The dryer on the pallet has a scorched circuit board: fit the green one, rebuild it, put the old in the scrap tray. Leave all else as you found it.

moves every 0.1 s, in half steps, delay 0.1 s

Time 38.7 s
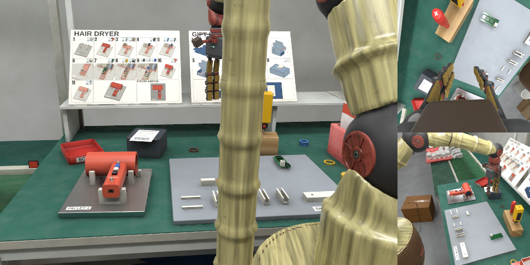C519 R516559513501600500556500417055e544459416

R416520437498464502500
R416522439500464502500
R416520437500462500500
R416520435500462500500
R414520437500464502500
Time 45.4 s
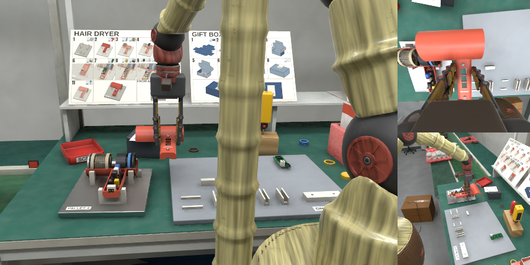C519 R485582480499600499600501508041e528456402

R604520535502498498500
R604522535500498498500
R600526533500498498500
R595530530
R581530524502498498500
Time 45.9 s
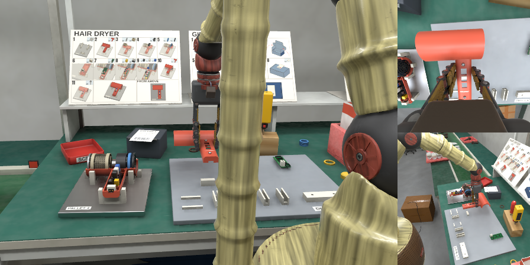C519 R512589490500600499600500510041e539458408

R566530520
R550532515
R539536512
R529540508
R521542505
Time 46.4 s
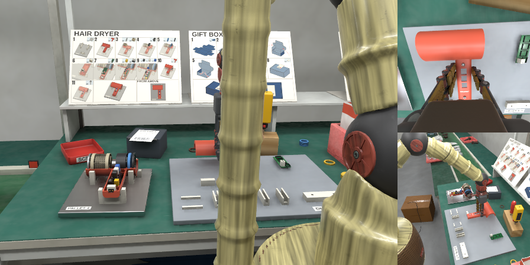C519 R526599495500600500599500511041e546463415

R512538502
R505528497
R501512496
hold
hold
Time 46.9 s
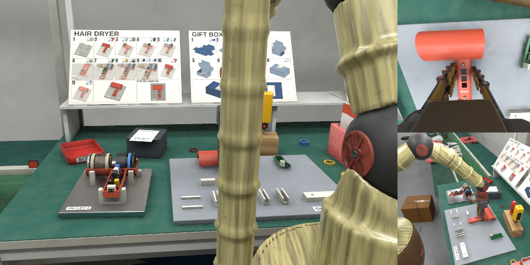C519 R528607496500600500599500511041e546467419

R502496498
R502498498
R502502498
R502504498
R501506496
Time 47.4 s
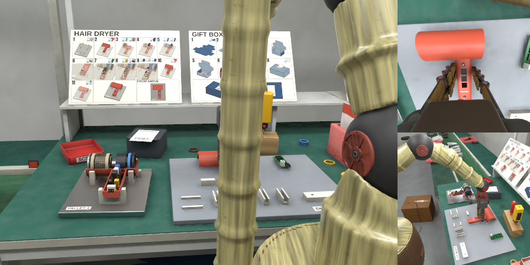C519 R528608496500600500599500511041e546468419

R501506496
R503506496
R502496498
hold
hold
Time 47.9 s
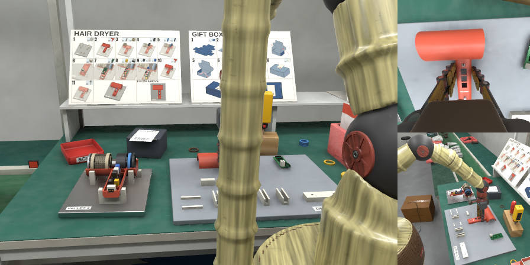C519 R528609496500600500599500511041e546469420

hold
hold
hold
R502496498500498500513
hold
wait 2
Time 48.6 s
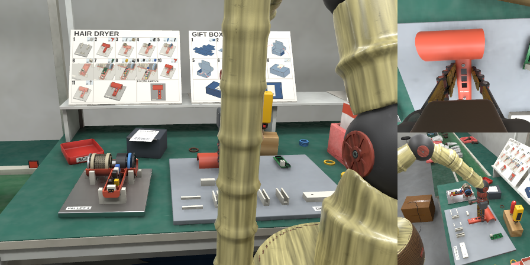C519 R528609496500600500599500512041e546469420

hold
hold
hold
hold
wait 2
R501480496
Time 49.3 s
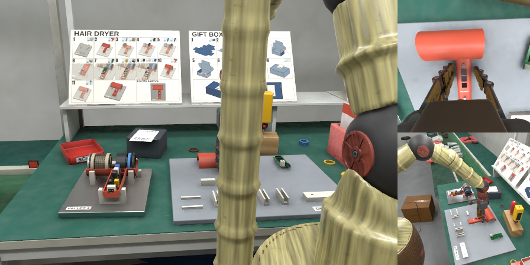C519 R528609496500600500599500512054e546469420

R501462496
R498442498
R495434493
R480430487
R465440477500500500466
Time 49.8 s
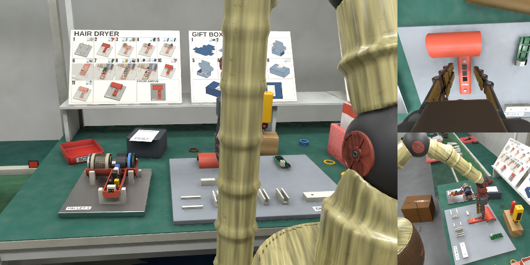C519 R527599495500600500599500512054e546463415

R457454476500490500500
R457468476500480500500
R457476476498470500500
R455480473498464502500
R450482470500462502500
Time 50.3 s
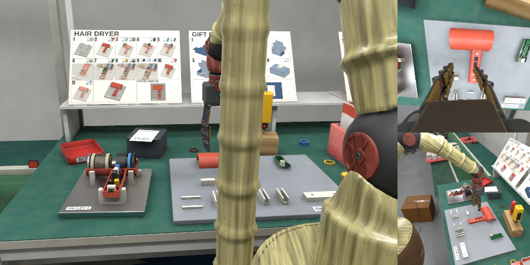C519 R516588489501600500597499525053e542457408

R444484466500462500500
R439488463500462500500
R435490462500462502500
R431492460500462502500
R429492459500462500500
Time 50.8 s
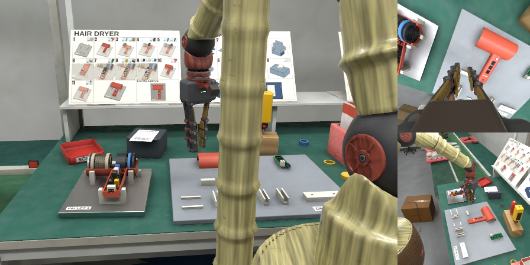C519 R500585481500600500582500557020e536455403

R429492459500462500500
R429492459500464502500
R429492459500464502500
R427492457500462502500
R427492457500462502500
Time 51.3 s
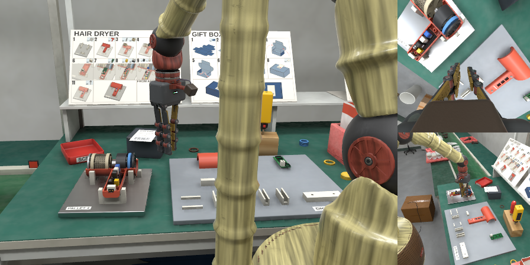C519 R481584471500600501558499582020e528454398

R429494459500462502500
R429494459500462500500
R429494457500462500500
R427496459500462502500
R431496460500462502500
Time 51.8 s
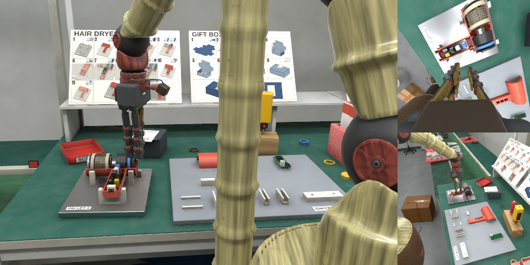C519 R461583460501600501525499597020e519455393

R442498465500466502500
R453502473500470502500
R467512479500480502500
R476518484500490500500
R488522488
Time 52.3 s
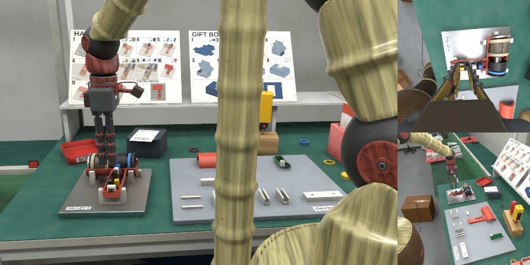C519 R446585452500600500497500600020e511458391

R495522493
R503512496500500502500
hold
hold
hold
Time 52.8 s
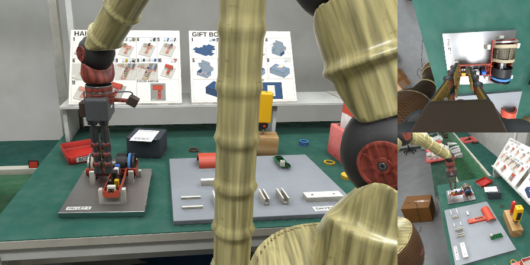C519 R444590451500600500495500600020e509461392

hold
hold
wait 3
R501508496
R501522496
R503528496
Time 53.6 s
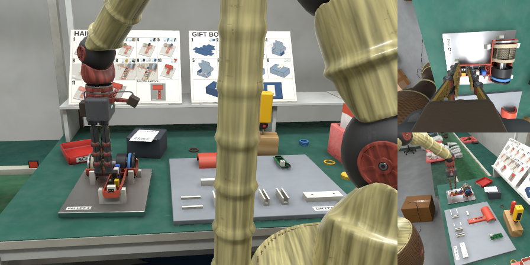C519 R444590451500600500495500600020e508461392

R502526498
R502522498
R503518496
R503508496
hold
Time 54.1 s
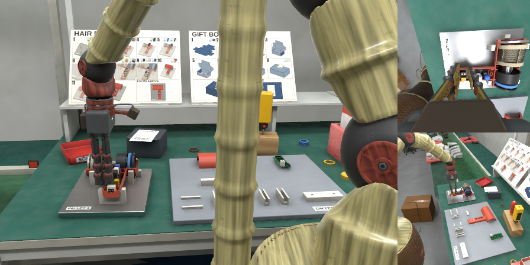C519 R443598451500600500495500600020e506465394

R503500496500500500489
hold
hold
hold
hold
hold
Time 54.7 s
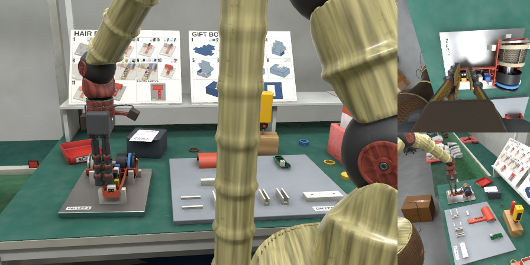C519 R443598451500600500495500600017e506465394

hold
hold
R504500499500500500495
hold
hold
hold
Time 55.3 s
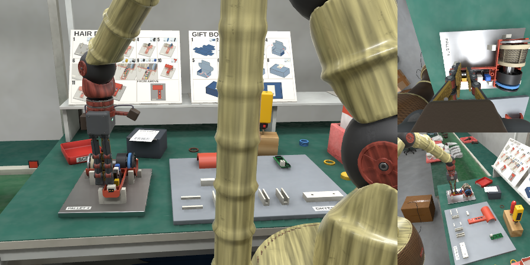C519 R443598451500600500495500600013e506465395

R503484496
R503468496
R495456495
R485460490
R464470483
R445484474
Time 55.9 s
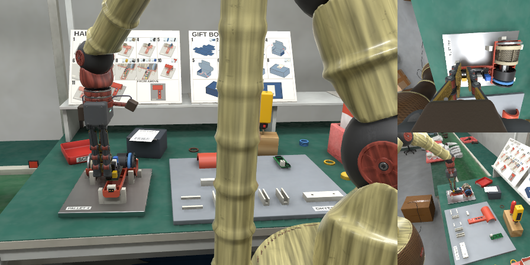C519 R442591450500600500495500600013e507462392

R430496468
R430508468
R445520474
R466532481
R487542490
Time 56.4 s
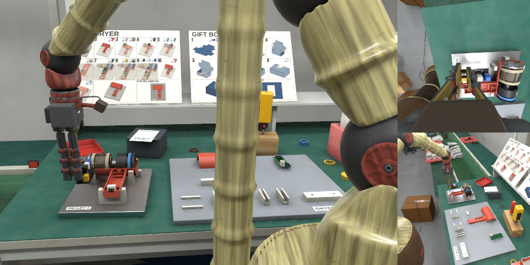C519 R425592443501600500495500600013e498467390

R497546495
R503540496
R503530496
R503514496
R503502496
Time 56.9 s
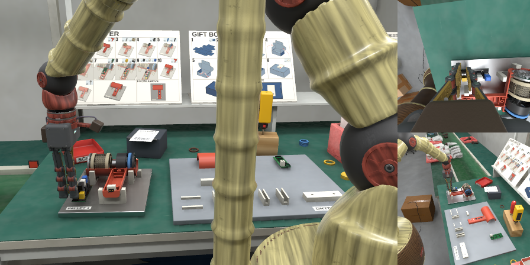C519 R423604442500600500495500600013e494474392

hold
hold
hold
R502502498
R502506498
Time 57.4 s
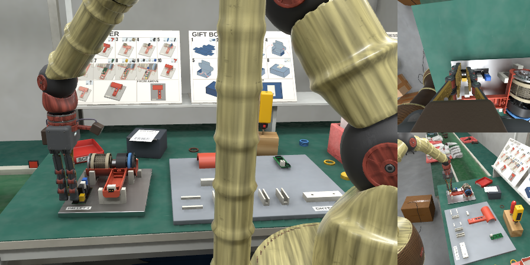C519 R423604442500600500495500600013e494474392

R502508498
R502506498
R503496496
hold
hold
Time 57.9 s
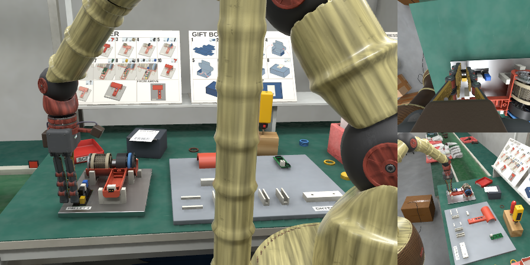C519 R423606442500600500495500600013e493475393

hold
hold
hold
R502496498500500500510
R502496498500500500507
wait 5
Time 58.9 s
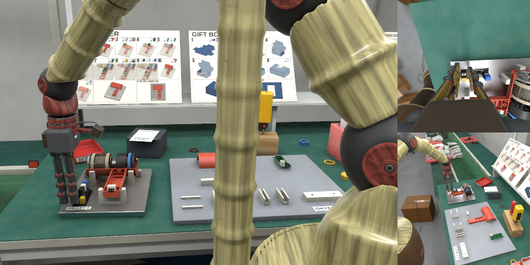C519 R423606442500600499495501600020e493475393

hold
R500480498
R500462498
R502442498
R508434497
R518430505
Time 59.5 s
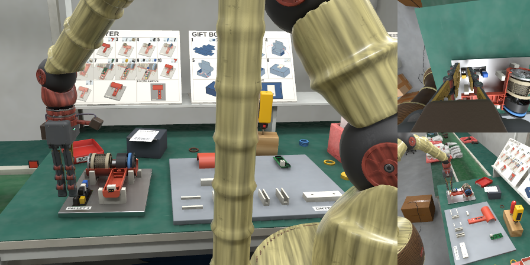C519 R423600442500600500495500600020e495471391

R533438511500500500504
R554450520
R573460527
R588472533500498498500
R598482538
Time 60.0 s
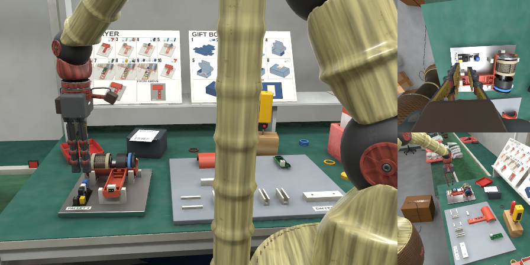C519 R434585447499600500495500600020e505461390

R599492539
R599494539
R599496539500498500500
R601496539
R601496539
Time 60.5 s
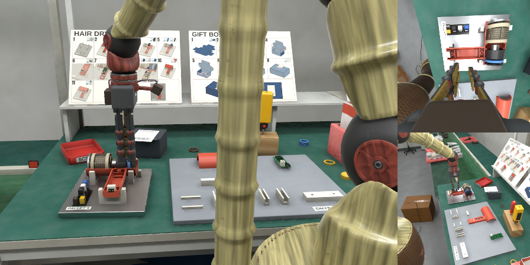C519 R460583458499600500493500600024e519455392

R599496539
R599496539502498498500
R599496539
R599496539
R601498539
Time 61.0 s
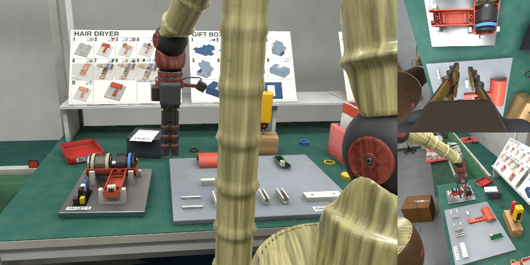C519 R487583469499600500492500600024e531452396

R601496539500498498500
R599496539
R599496539
R599496539
R599496539502498498500
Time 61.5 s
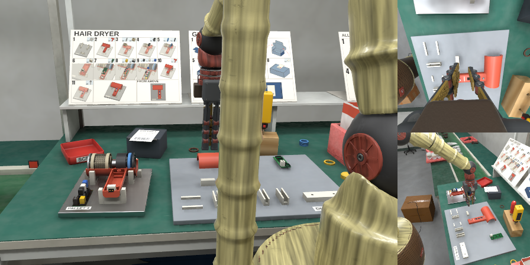C519 R513584480499600500491500600024e543452400

R599496539
R601496539
R601498539
R599498539
R598498538502498498500
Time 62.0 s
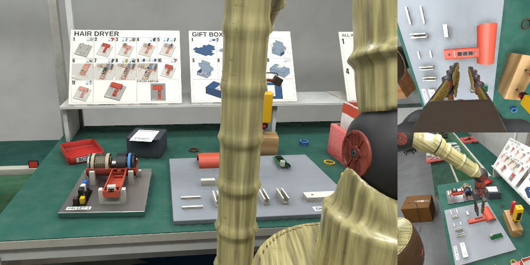C519 R540584491499600500490500600024e554453406

R592502536
R583508530
R565516526500500498500
R550522519
R536532513
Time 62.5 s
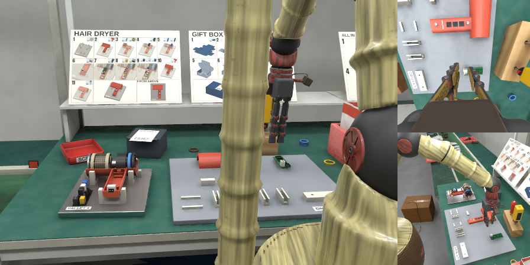C519 R563586500499600500489500599024e564458413

R525538508
R514536500
R504526499
R500512498
hold
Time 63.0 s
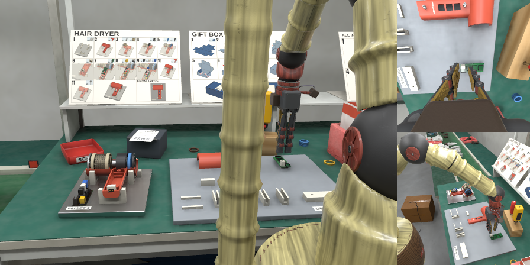C519 R568595503499600500489500599024e566463418

hold
R503496496
hold
hold
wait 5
R501510496
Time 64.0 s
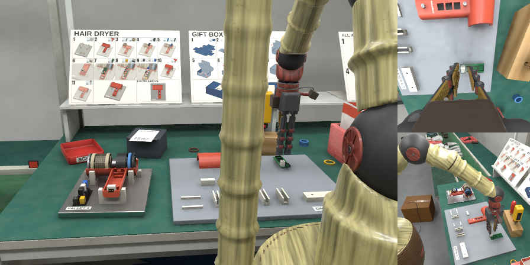C519 R568596503500600500489500599024e566463418

R501522494
R501530494
R501526496500500498500
R501522494
R501518496
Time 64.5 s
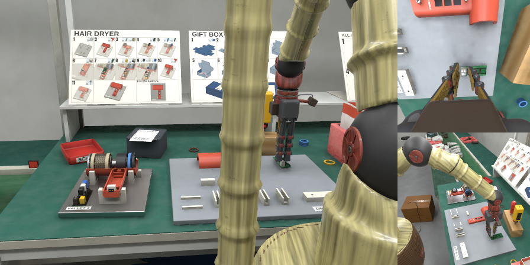C519 R568602502500600500489500599024e566466420

R501510496
hold
hold
R502496498500500500484
R502496498
hold
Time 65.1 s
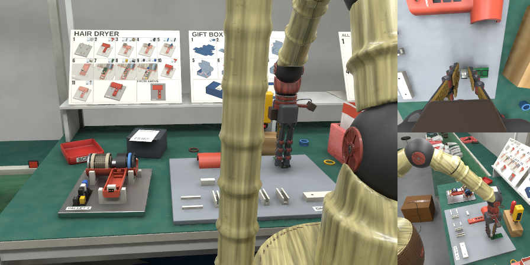C519 R568605502501600500489500599024e566468421

hold
hold
hold
hold
hold
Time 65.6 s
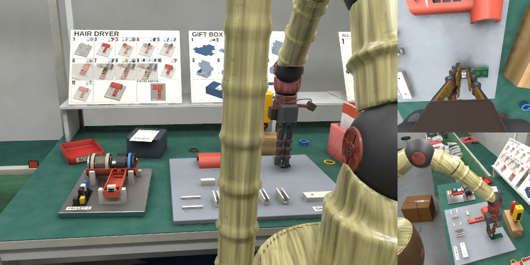C519 R568605502501600500489500599013e566468421

hold
hold
R503480496
R501464496
R493446495
R481442489
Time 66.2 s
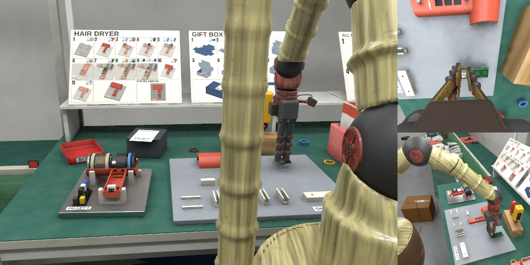C519 R568600502501600500489500599013e566466420

R462442482
R445452474
R428462467
R415470461500502502500
R407480458
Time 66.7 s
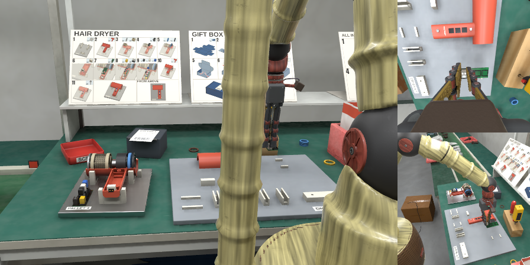C519 R553588496501600500490500599013e560457411

R405486456
R405490456
R405492456498502502500
R403492458
R403494456
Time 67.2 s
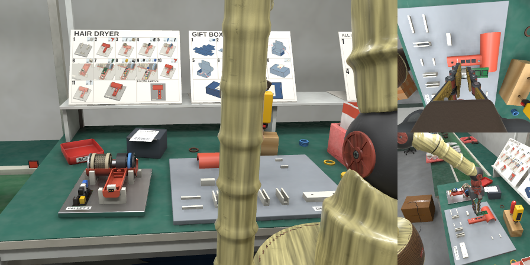C519 R527585485501600500491500600013e549453404

R403492456
R403492456500502502500
R403492458
R403492458
R403492458
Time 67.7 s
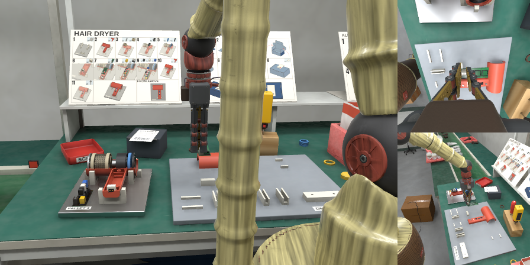C519 R503585475501600500492500600013e538452398

R403492458500502502500
R403492456
R403494456
R405494456
R405496458500502502500
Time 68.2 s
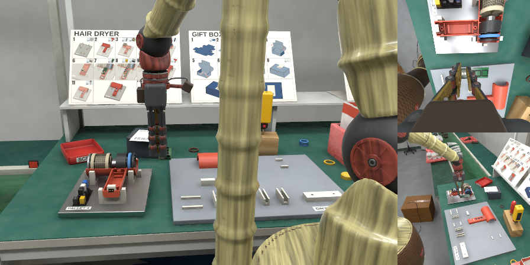C519 R474584463501600500493500600013e526453394

R407498458
R411500461
R424506465
R440514471
R458526480
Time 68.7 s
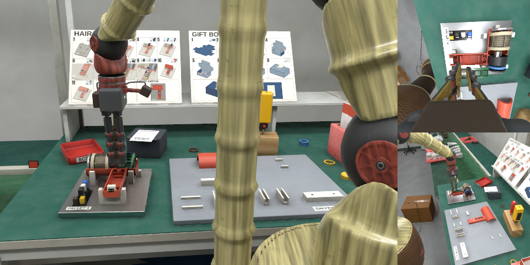C519 R450585453501600500494500600013e514457391

R474532486500502502500
R487532490
R497526493
R503512496
hold
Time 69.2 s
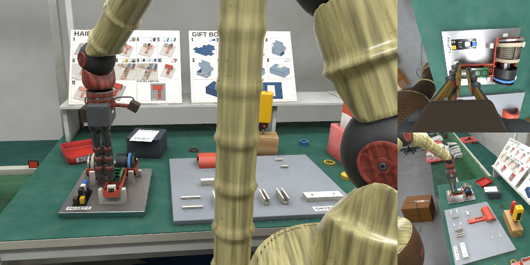C519 R445593450501600500495500600013e508462393

hold
R502496498
hold
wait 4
R500502498
R498508500500498500500
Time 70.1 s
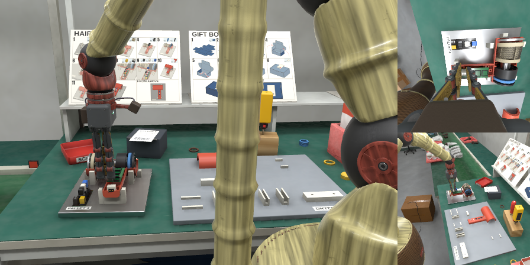C519 R445593451500600500495500600013e508462393

R500510500
R502508500
R502506498
R503506496
R503506496
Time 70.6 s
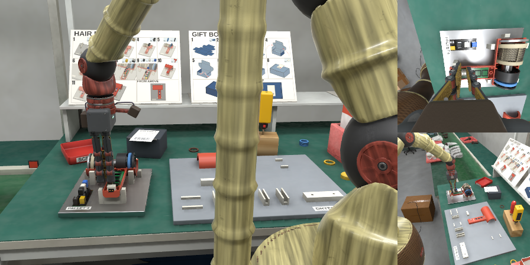C519 R444597451501600500494500600013e507464394

R503506496
hold
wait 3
R502498498500500500510
R502498498500500500507
hold
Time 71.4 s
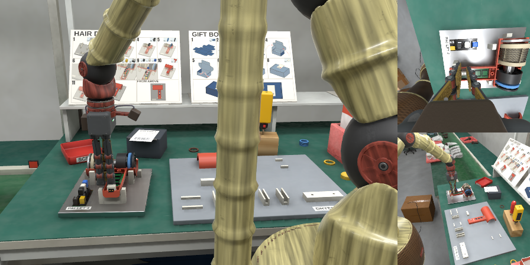C519 R444598451501600500494500600013e506465394

hold
hold
hold
hold
hold
R500480498
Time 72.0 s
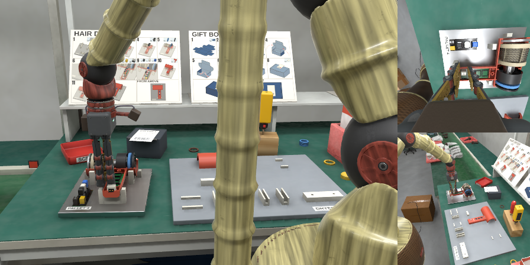C519 R444598451501600500494500600020e506465394

R500466498
R501458496
R497464492
R482474483
R468486473
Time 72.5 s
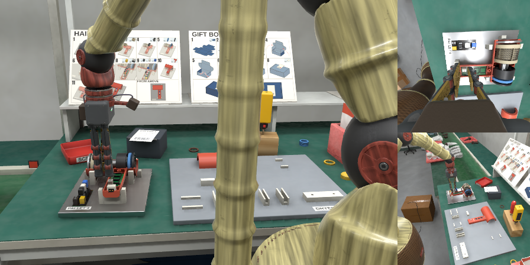C519 R443591450500600500494500600020e508462392

R458500468500502502500
R457512465
R468522473
R482528481
R495530491
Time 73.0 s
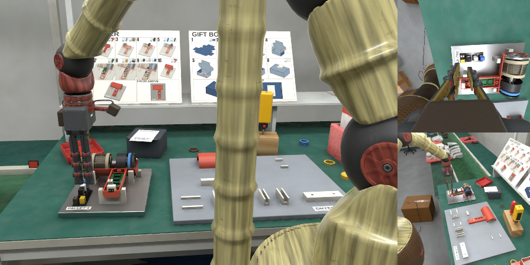C519 R433594443500600500495500600020e503464390

R501524496
R502512498
hold
hold
hold
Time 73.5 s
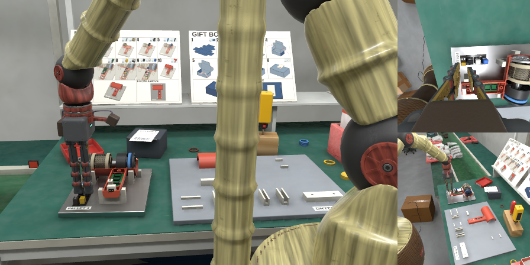C519 R433599443500600500495500600020e500467391

hold
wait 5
R502506498500498500500
R502516498
R502522498
R502522498500500500500
